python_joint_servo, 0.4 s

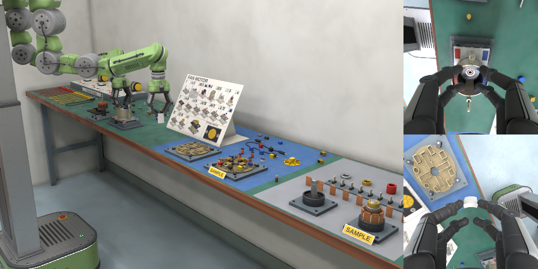R joints 47 -4 76 33 130 134 -73, 399 -539 172, 0 0 -100, -92 40 0, 23, tips 19 -20 147, 18 20 147, -18 11 144, -18 -12 144. L joints -34 0 57 46 46 -128 -98, 470 -67 111, 1 -1 -100, 100 4 1, 29, tips 19 22 146, 18 -22 147, -18 -18 145, -18 17 145. Torso joints 753. Base. Camera -586 -2053 641, 60 74 -30, 78 -63 -2
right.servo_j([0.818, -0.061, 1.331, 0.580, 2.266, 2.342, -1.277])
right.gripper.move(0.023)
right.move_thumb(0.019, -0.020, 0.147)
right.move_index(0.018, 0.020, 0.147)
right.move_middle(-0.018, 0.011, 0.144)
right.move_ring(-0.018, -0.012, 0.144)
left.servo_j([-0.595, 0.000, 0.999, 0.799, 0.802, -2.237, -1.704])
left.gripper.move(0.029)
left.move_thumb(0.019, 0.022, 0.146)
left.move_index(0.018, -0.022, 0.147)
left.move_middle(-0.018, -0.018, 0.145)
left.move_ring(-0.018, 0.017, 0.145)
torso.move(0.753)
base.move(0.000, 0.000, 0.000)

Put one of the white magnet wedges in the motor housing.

right.gripper.move(0.008)
right.move_thumb(0.019, -0.013, 0.145)
right.move_index(0.018, 0.009, 0.143)
left.servo_j([-0.595, -0.001, 0.998, 0.801, 0.801, -2.236, -1.705])
left.gripper.move(0.037)
left.move_thumb(0.019, 0.024, 0.147)
left.move_index(0.018, -0.029, 0.148)
left.move_middle(-0.018, -0.020, 0.145)
left.move_ring(-0.018, 0.019, 0.145)
